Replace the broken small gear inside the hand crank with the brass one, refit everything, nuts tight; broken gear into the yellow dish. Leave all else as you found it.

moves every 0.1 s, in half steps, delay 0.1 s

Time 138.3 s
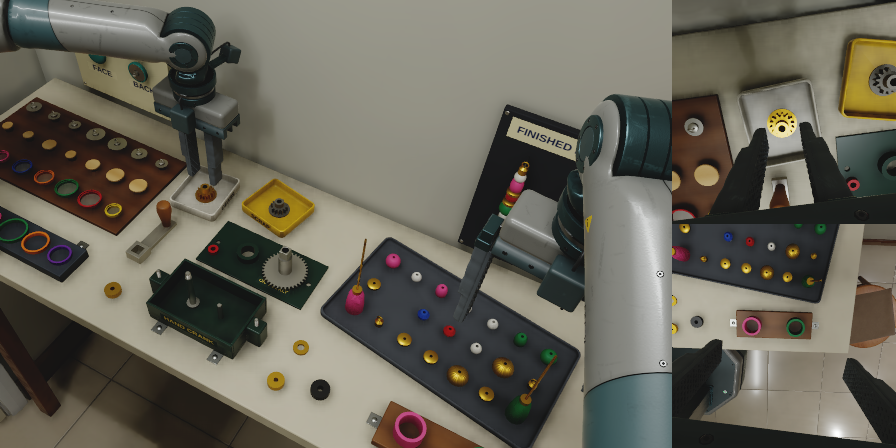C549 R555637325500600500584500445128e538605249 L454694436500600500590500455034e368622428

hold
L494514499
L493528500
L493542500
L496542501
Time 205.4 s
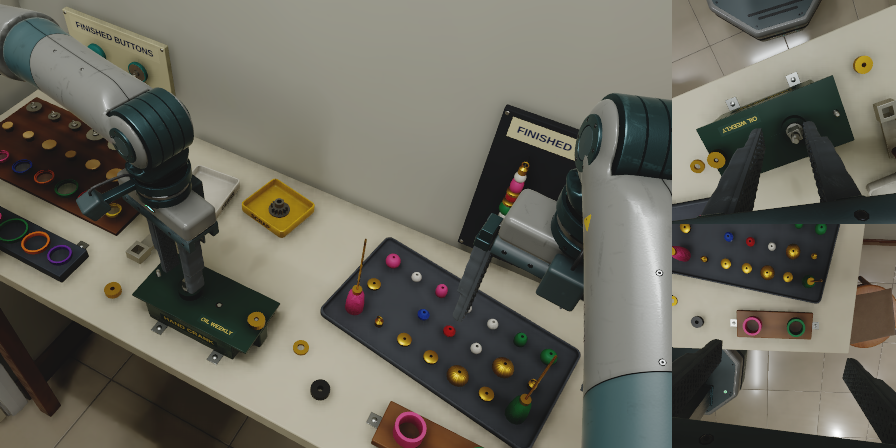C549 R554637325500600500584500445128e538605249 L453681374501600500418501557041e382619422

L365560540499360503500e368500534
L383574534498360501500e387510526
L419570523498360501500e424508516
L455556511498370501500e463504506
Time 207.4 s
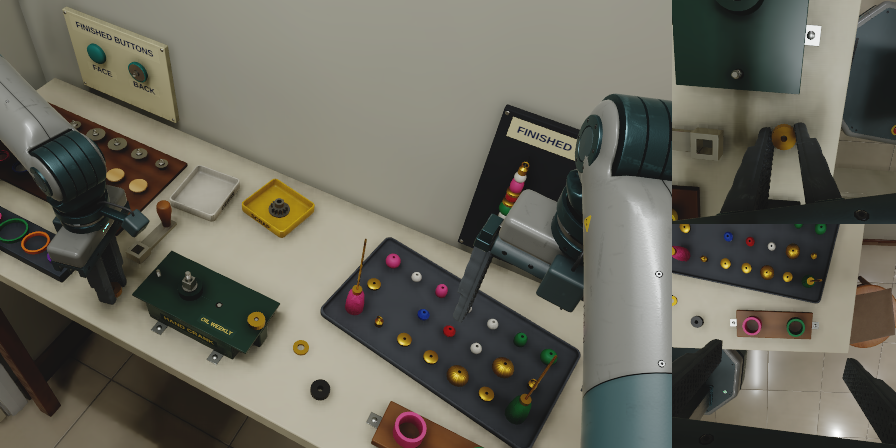C549 R555637325500600500584500445128e538605249 L425707382500600500476500403023e356620429

L497488499e499486496
L497476499e500482493
L497458499
L501450497500494500500
L514440500500452500500
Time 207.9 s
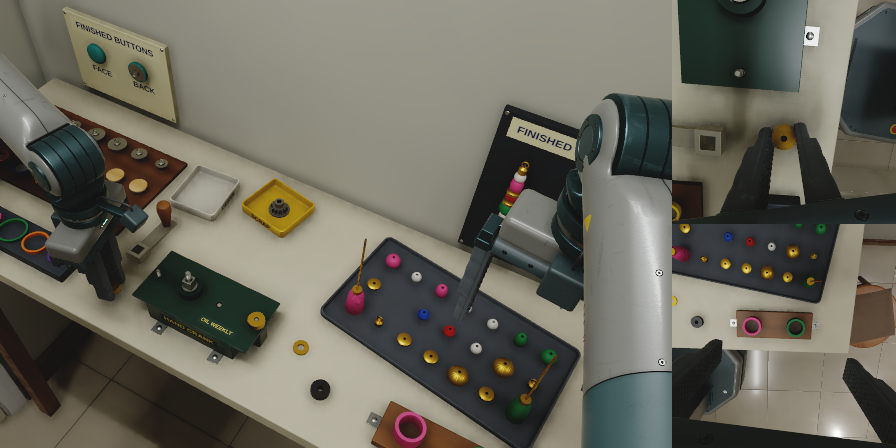C549 R555637325500600500584500445128e538605249 L425704382500600500476500403023e355618429

L534436504500404500500e520440472
L562432506500370500500e542428462
L582434507500358500500e562428453
L584454506500354500500e563438455
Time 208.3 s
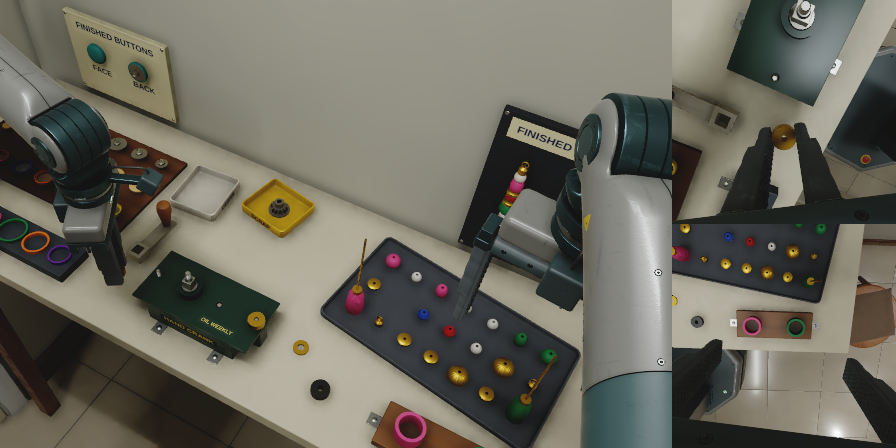C549 R554637325500600500584500445128e538605249 L430693383500600500520500402023e357608425

L569480506500362500500e555452460
L539510505501402497500
L517524503501450497500
L500524500
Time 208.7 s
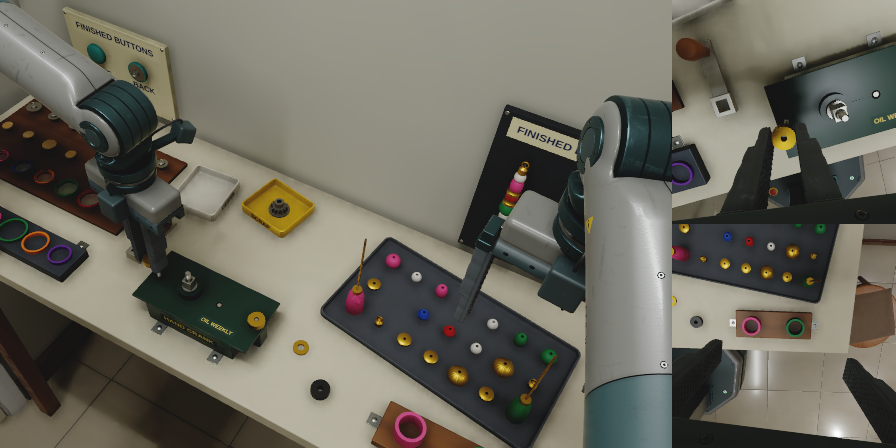C549 R555637325500600500584500445128e538605249 L443688384500600500584500446023e367599417

L497512499
L497502499500500500500
hold
hold
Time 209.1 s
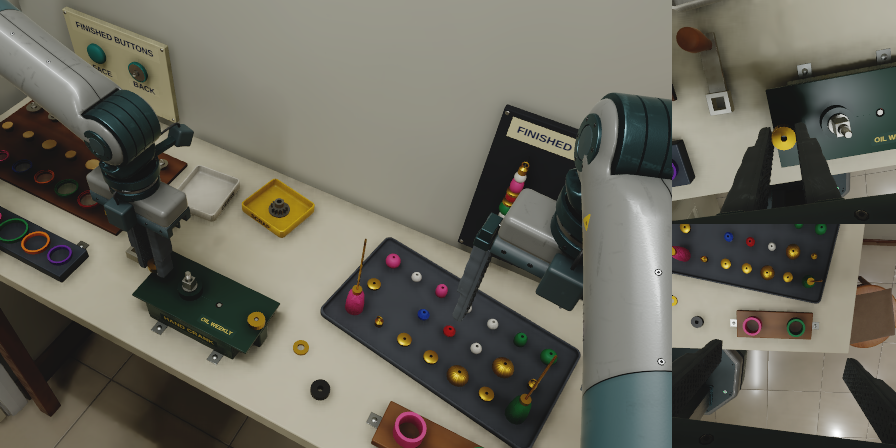C549 R554637325500600500584500445128e538605249 L443691384501600500588499452023e368600418

L496504498500452500500
L496510498500410500500e511474481
L497512499500414500500e511474481
L499510498500452500500
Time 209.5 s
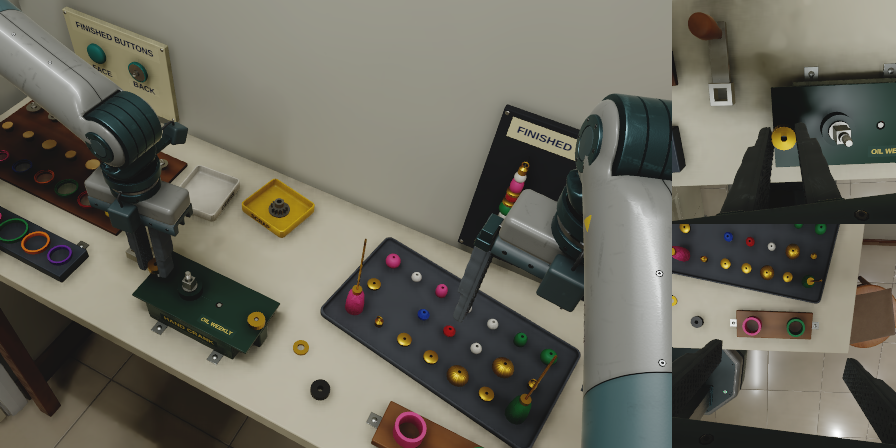C549 R555637325500600500584500445128e538605249 L443692384500600500596500473023e369598416

L497508499
hold
L497500499
hold
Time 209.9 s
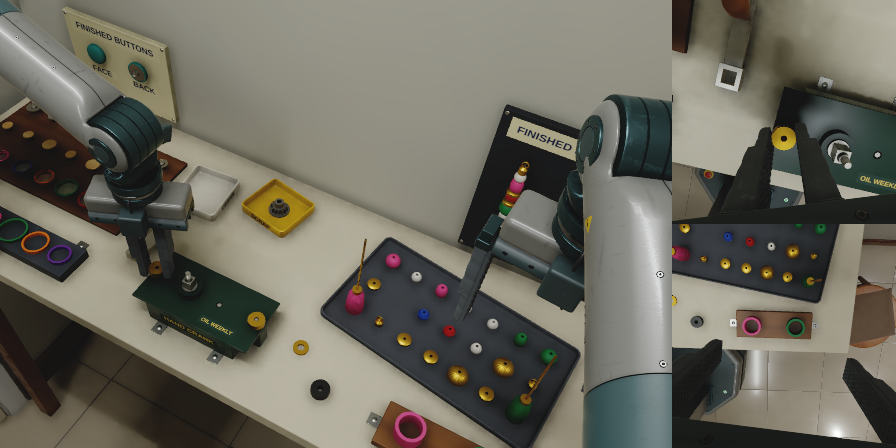C549 R555637325500600500584500445128e538605249 L443694384500600500600500494023e370596415

hold
hold
L497502499
L498506501500508500500
L498506501500546500500
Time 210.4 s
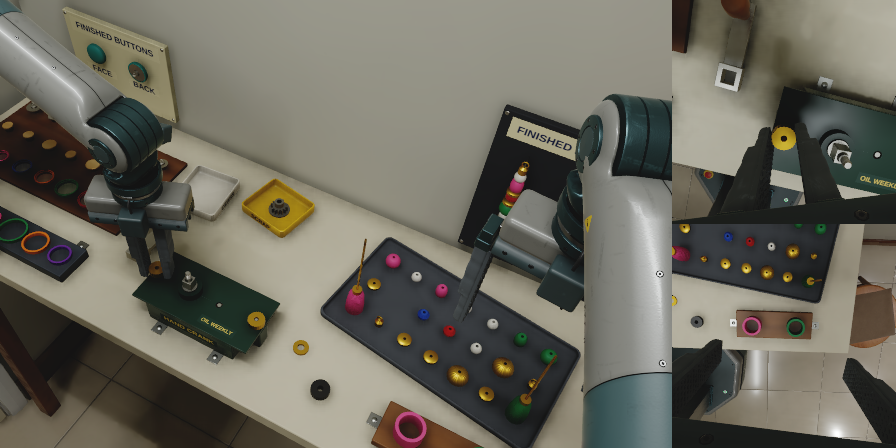C549 R555637325500600500584500445128e538605249 L443694384500600500600500493023e370596415

L497504499500590500500
L497502499500622500500e500548529
L497502499500634500500
L497502499500638500500e501548526
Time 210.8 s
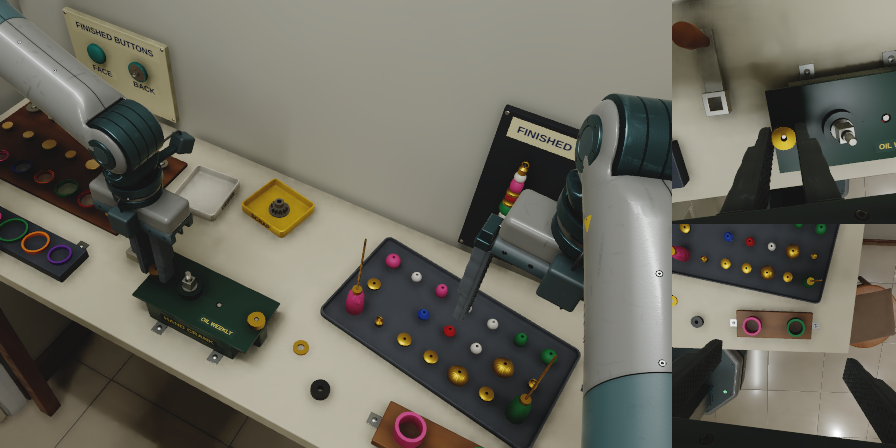C549 R555637325500600500584500445128e538605249 L443695384500600500584500445023e370601418

L497502499500640500500
L497502499500640500500e503546522
L497502499500640500500
L499502498499640498500
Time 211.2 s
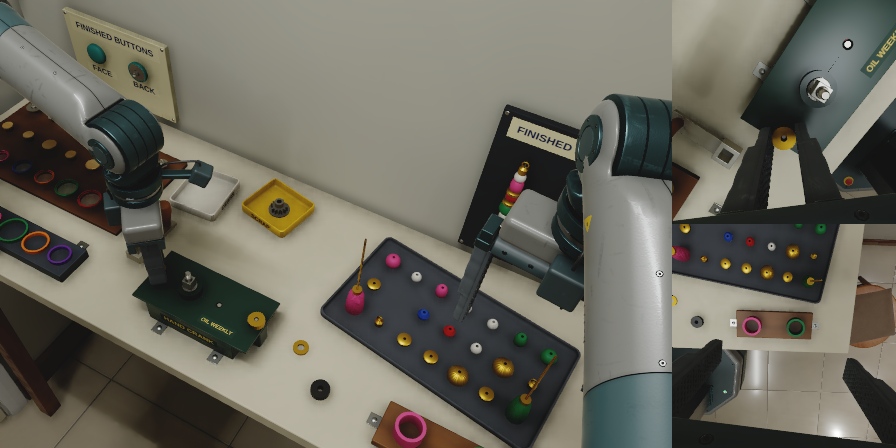C549 R555637325500600500584500445128e538605249 L443695384500600500517500401023e369609422

L499502498499640498500e502544518
L499502498500638500500
L499500498500638500500
L499500498500638500500e503544515
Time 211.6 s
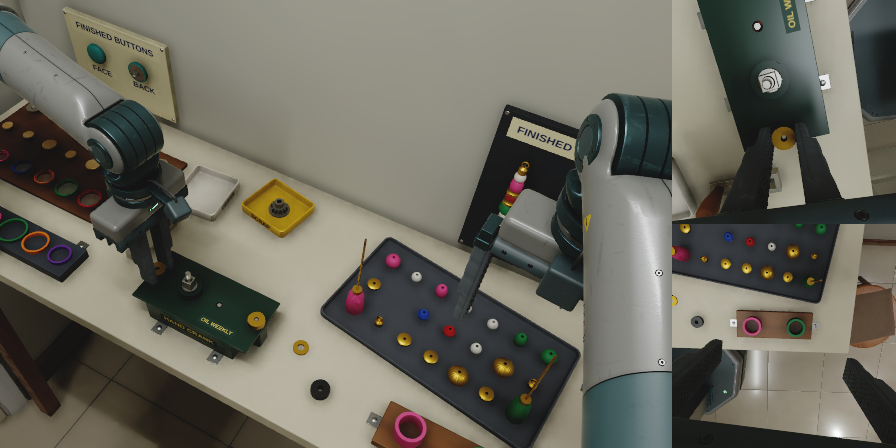C549 R554637325500600500584500445128e538605249 L443695384500600500447500415023e370615425

L499500498499640498500
L498500497499640498500e502536511
L498500497499640498500
L498500497500640500500
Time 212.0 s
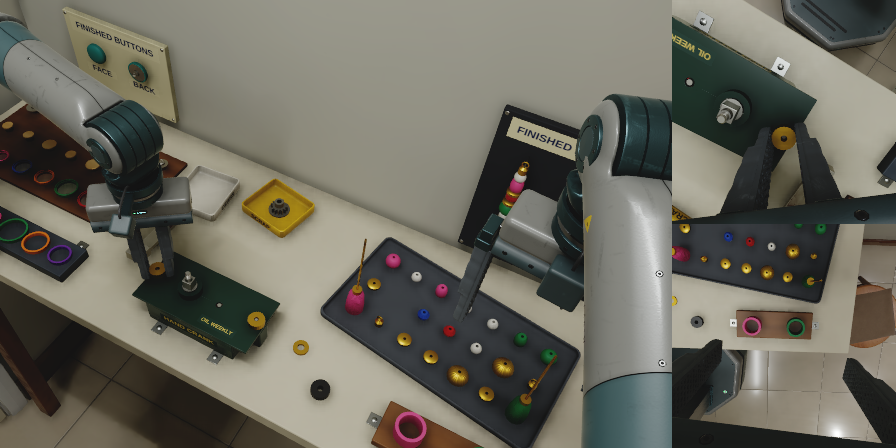C549 R555637325500600500584500445128e538605249 L443695384500600500400500491023e370622427

L498500497500640500500
L498500497498640501500e506536508
L496500498498638501500
L496500498498638501500
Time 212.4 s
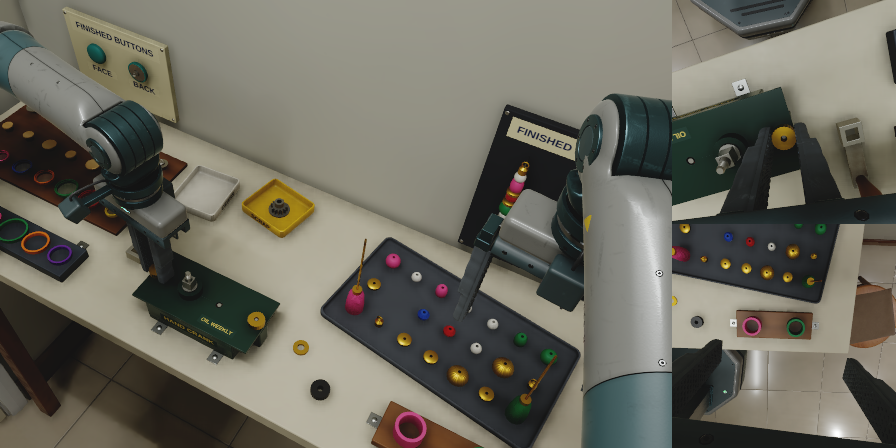C549 R555637325500600500584500445128e538605249 L443695384500600500426500567023e371628429

L496500498500638500500e506532506
L496500498500640500500
L496500498500632500500
L496500498500592500500
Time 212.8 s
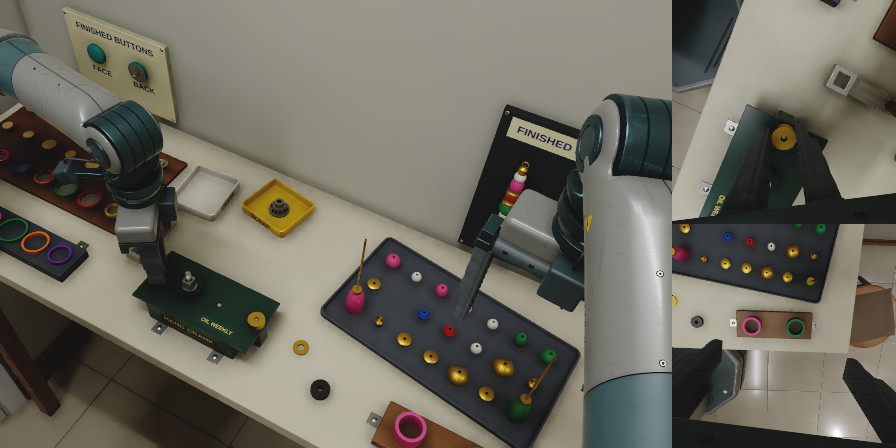C549 R555637325500600500584500445128e538605249 L443695384500600500489500599023e372633430

L496500498500548500500
hold
hold
hold
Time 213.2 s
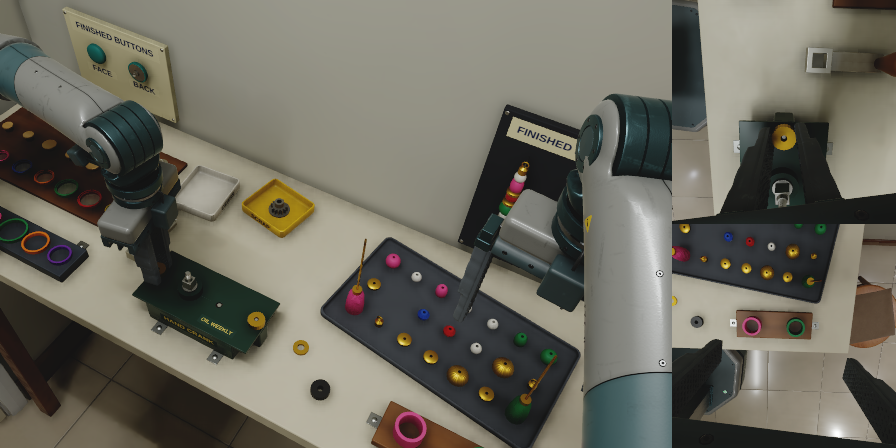C549 R555637325500600500584500445128e538605249 L443695384500600500529500596023e372636430

L497500499500452500510e499488498
L497500499500404500509
L497498499500366500500
L497498499500356500500e497472495
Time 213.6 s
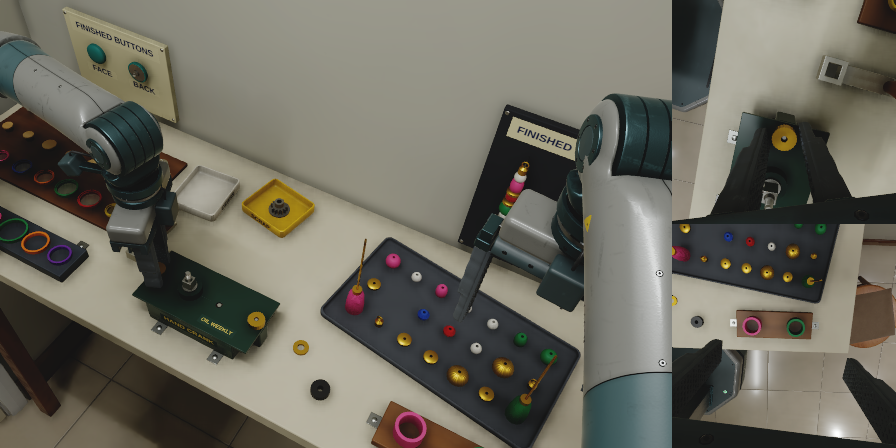C549 R555637325500600500584500445128e538605249 L443695384500600500497500600032e372634430

L497498499500354500500
L497498499500354500500e496466493
L497498499500354500500
L497498499500354500500e496468493
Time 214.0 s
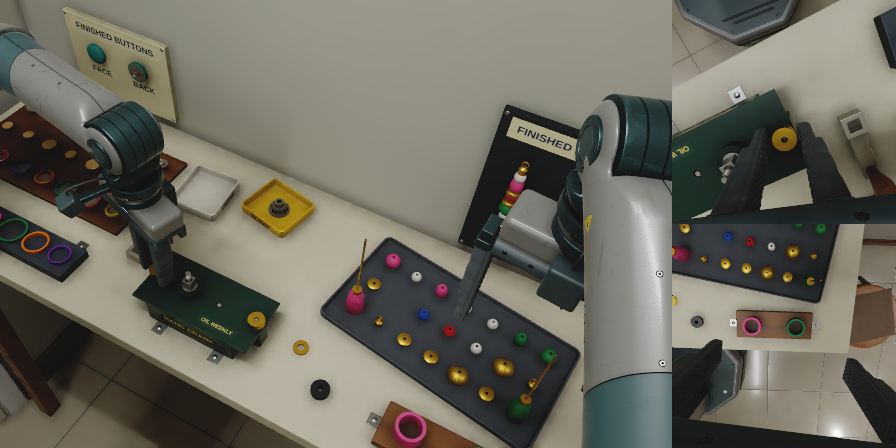C549 R555637325500600500584500445128e538605249 L443695384500600500422500562032e371629429

L497498499500354500500
L497498499500354500500e496464491
L497498499500354500500
L497498499500356500500
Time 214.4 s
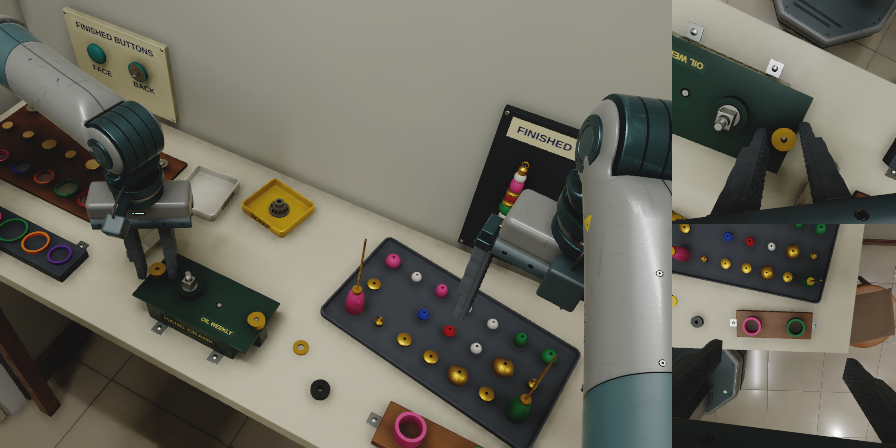C549 R555637325500600500584500445128e538605249 L443695384500600500402500480032e370623428

L497498499500356500500e498464487
L497498499500356500500
L499498498500354500500
L497498499500354500500e500460483
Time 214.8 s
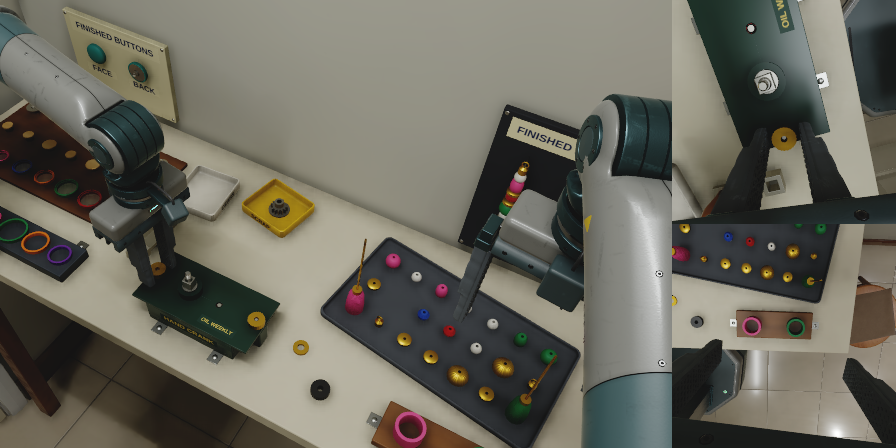C549 R555637325500600500584500445128e538605249 L443695384500600500452500412032e370617425

L497498499500354500500
L497498499500354500500
L496498498500354500500e503456479
L497498499500354500500
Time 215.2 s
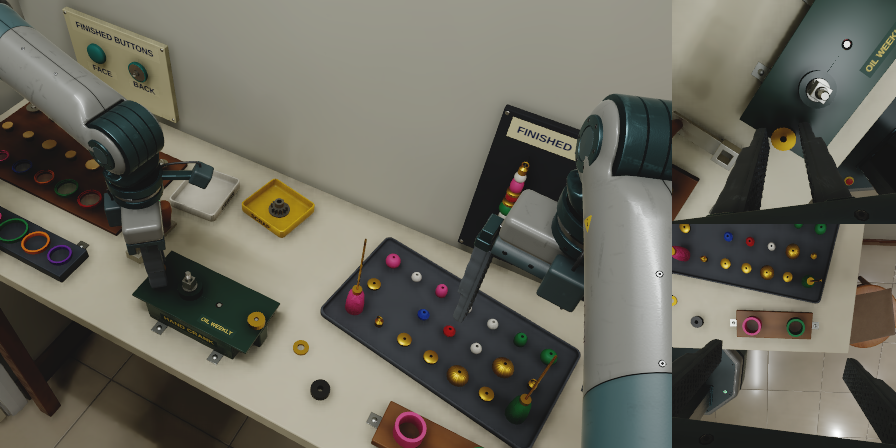C549 R555637325500600500584500445128e538605249 L443695384500600500537500407032e369609422

L497498499500356500500
L497498499500356500500e505454472
L497498499500356500500
L497498499500354500500
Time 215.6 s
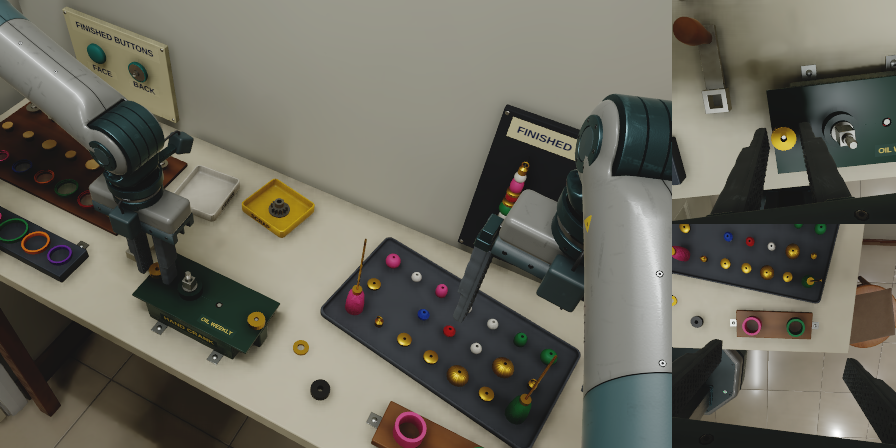C549 R555637325500600500584500445128e538605249 L443695384500600500591500457032e370601418

L497498499500354500500e510448462
L497498499500362500500
L498498501502402499500
hold
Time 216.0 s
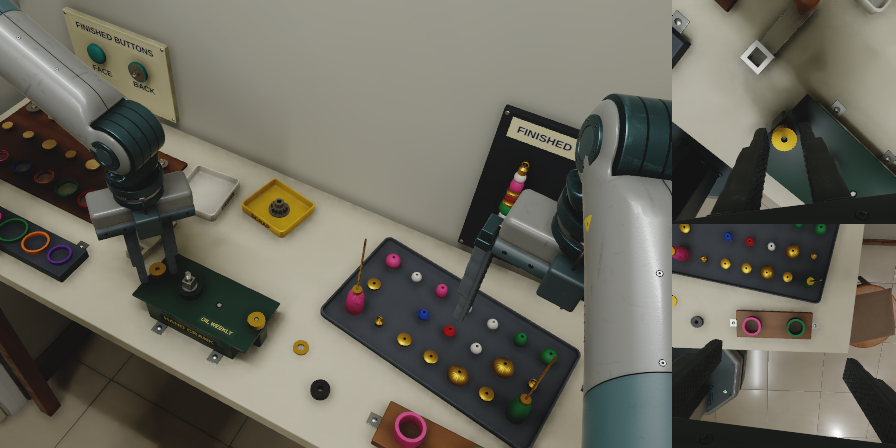C549 R555637325500600500584500445128e538605249 L443695384500600500587501549032e371592412

L497498499
hold
hold
L497498499500548500468
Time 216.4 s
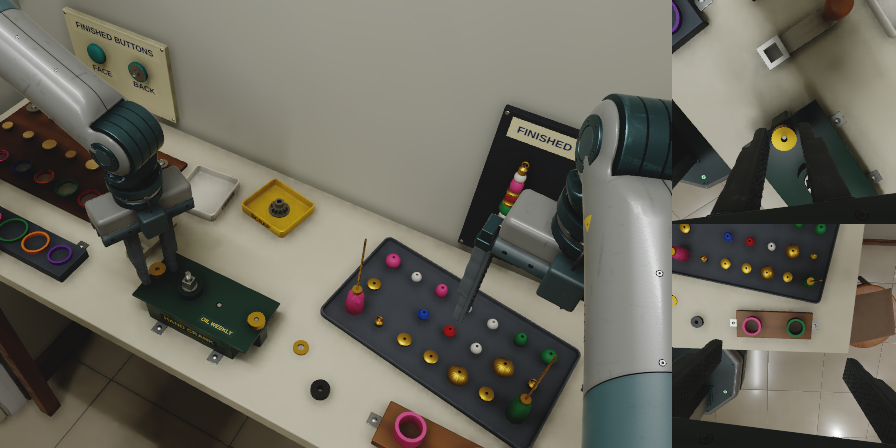C549 R555637325500600500584500445128e538605249 L443695384500600500580500560032e371589409

L497498499500596500500e495542532
L497500499500632500500
L497500499500642500500e495556539
L497500499500644500500
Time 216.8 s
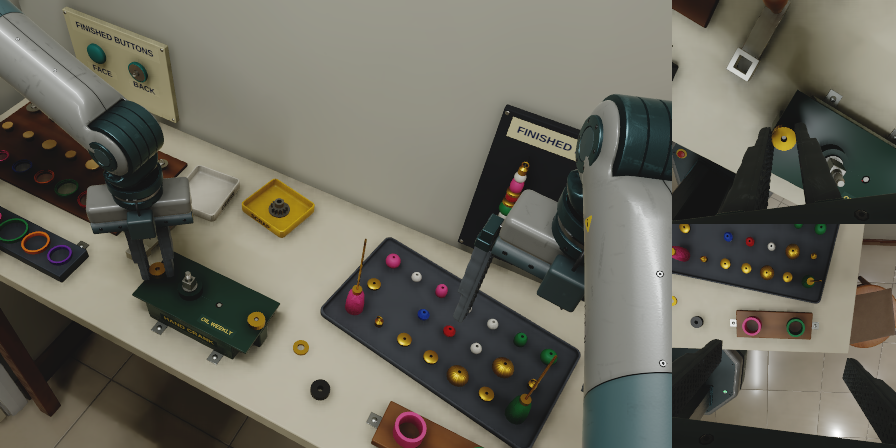C549 R555637325500600500584500445128e538605249 L443695384500600500598500521023e370594413

L497500499498646501500e498554533
L497500499498644501500
L497500499500644500500
L497500499500644500500e502550525
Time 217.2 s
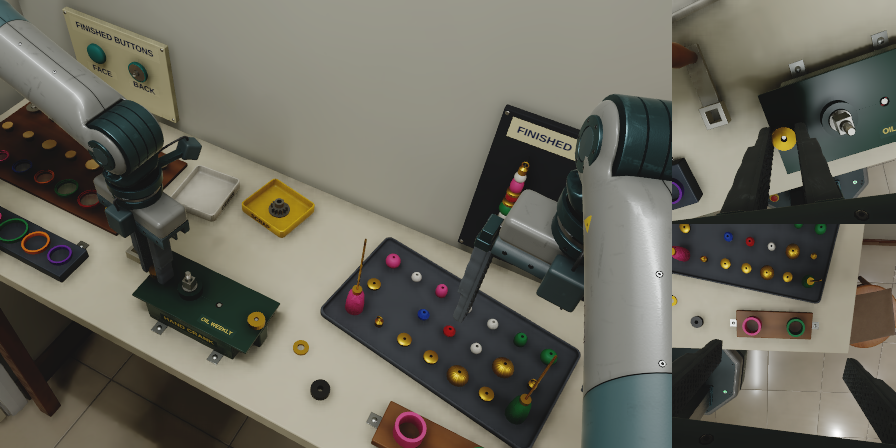C549 R555637325500600500584500445128e538605249 L443695384500600500573500431023e369603419

L497500499500644500500
L497500499500644500500
L497500499500644500500e503546519
L497500499500644500500
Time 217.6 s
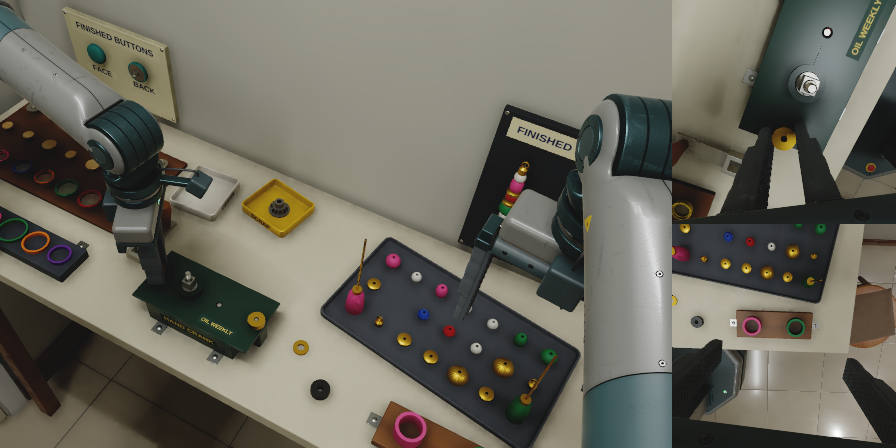C549 R555637325500600500584500445128e538605249 L443695384500600500495500400023e369612423

L497500499500644500500
L497500499500644500500e505540514
L497500499500644500500
L497500499500646500500
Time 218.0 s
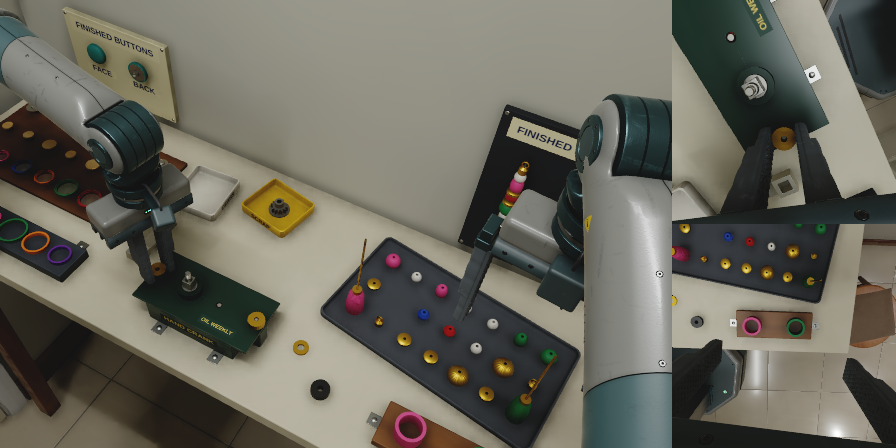C549 R555637325500600500584500445128e538605249 L443695384500600500421500439023e370619426

L497500499500646500500e507538510
L497500499500644500500
L497500499500644500500
L497500499500644500500e507534507
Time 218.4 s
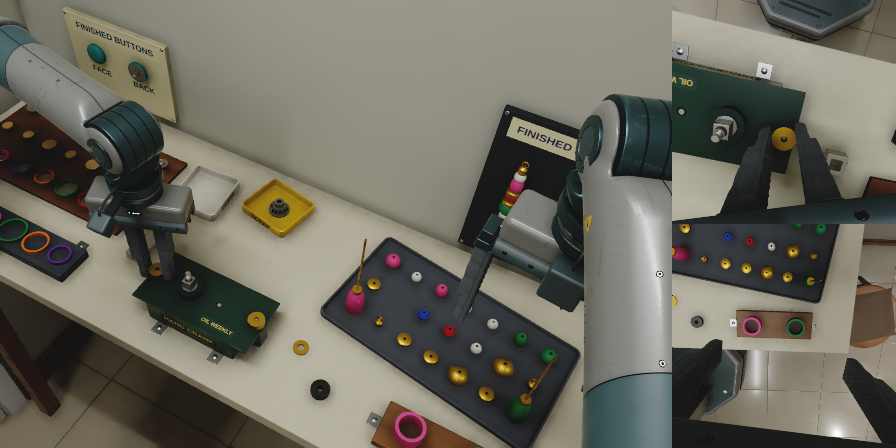C549 R555637325500600500584500445128e538605249 L443695384500600500402500520023e370625428

L497500499500644500500
L497500499500644500500
L497500499500644500500e506532506
L497500499500644500500
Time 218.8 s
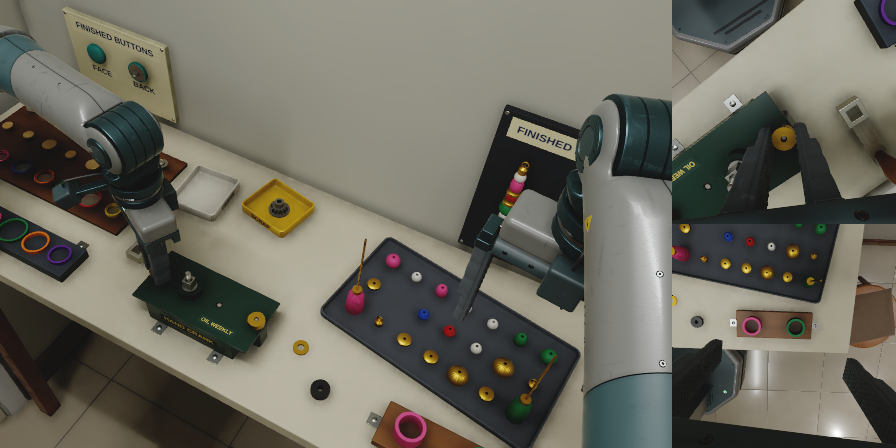C549 R555637325500600500584500445128e538605249 L443695384500600500452500588023e371631429

L497500499500636500500
L497500499500598500500
hold
hold
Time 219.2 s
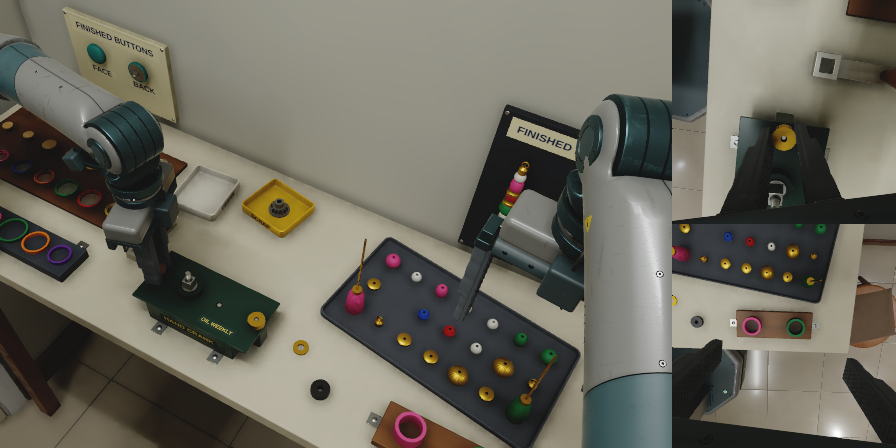C549 R555637325500600500584500445128e538605249 L443695384500600500518500598023e372636430

hold
hold
L497500499500452500510e499488498
L497500499500404500509
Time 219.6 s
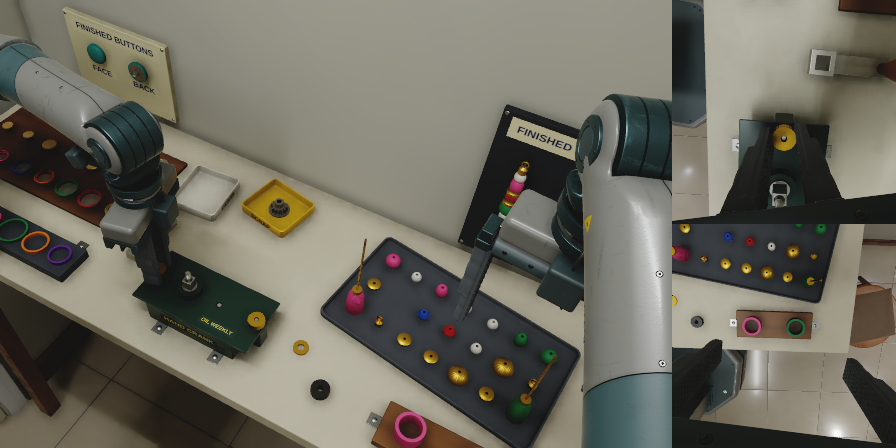C549 R555637325500600500584500445128e538605249 L443695384500600500524500597024e372636430

L497498499500368500500
L496496498500358500500e497472495
L496496498500356500500
L497498499500356500500e496466493
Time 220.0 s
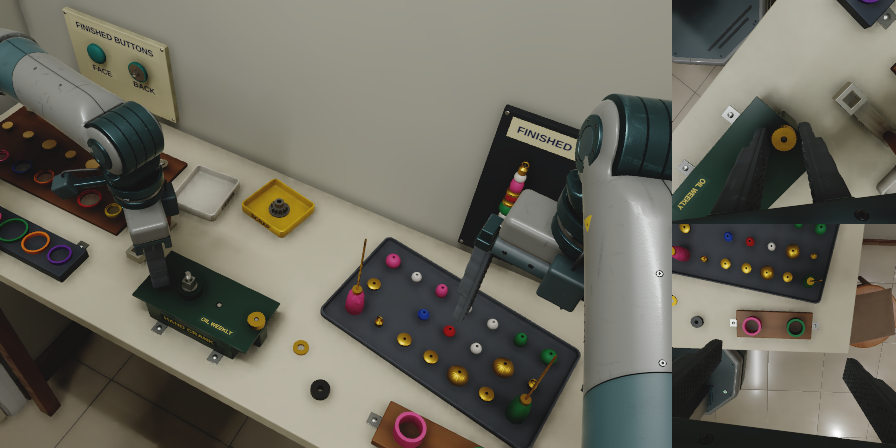C549 R555637325500600500584500445128e538605249 L443695384500600500451500587032e372632430

L499498498502356499500
L497498499500356500500
L497498499500356500500e497470492
L497498499500356500500
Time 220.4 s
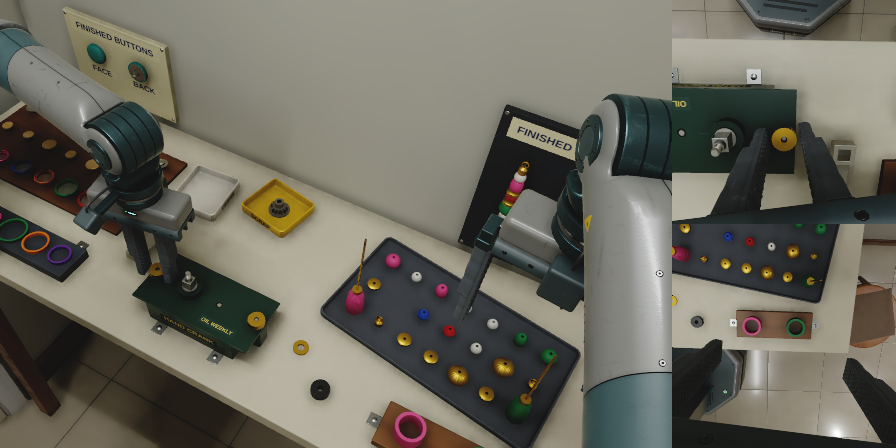C549 R555637325500600500584500445128e538605249 L443695384500600500402500520032e371626428

L498498501500356500500e499464488
L499498498500356500500
L497498499500356500500e498462487
L497498499500356500500
